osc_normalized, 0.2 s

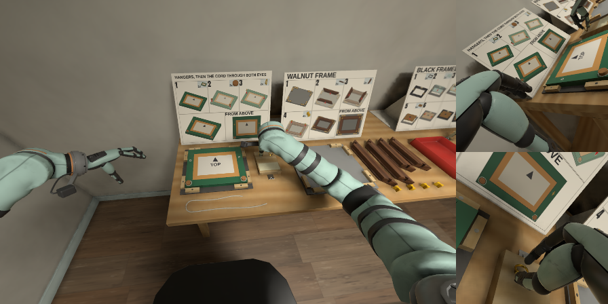R 541 -186 44, 0 0 -100, 93 -36 0, 6, tips 13 26 104, 13 52 105, 6 37 62. L 448 276 111, 12 -34 -93, -74 60 -31, 81, tips 13 10 103, 18 -89 104, 3 -90 105. Base. Head -5 42. Camera 135 -6 518, 66 -7 -75, -9 -100 1

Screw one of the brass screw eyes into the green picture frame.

[0.002, 0.000, -0.037, 0.000, 0.000, 0.000, 0.84, 0.000, 0.000, 0.000, 0.000, 0.000, 0.000, 0.000, 0.000, 0.000, 0.000, 0.000, 0.000, 0.000, 0.000, 0.000, -1.00, 0.000, 0.000, 0.000, 0.000, 0.000, 0.000, 0.000, 0.000, 0.000, 0.000, 0.000, 0.000, 0.000, 0.000]
